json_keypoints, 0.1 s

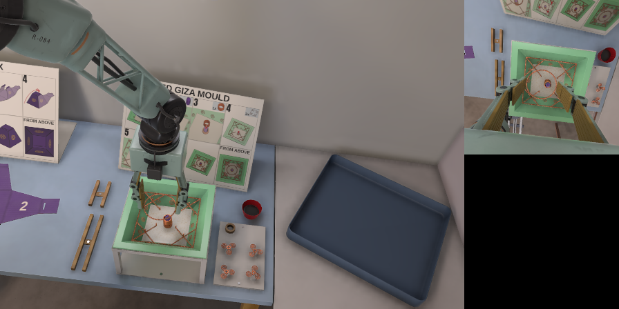R 569 -356 172, 1 1 -100, 0 -100 -1, 87. Camera -108 -510 1126, 68 -2 -73, 9 -99 10
{"arm": {"points": [568.3, -357.5, 291.8, 569.2, -302.6, 172.5, 569.2, -409.2, 171.1]}}

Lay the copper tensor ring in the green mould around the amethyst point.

{"arm": {"points": [562.0, -375.7, 277.8, 562.1, -324.5, 157.4, 561.9, -428.5, 158.1]}}
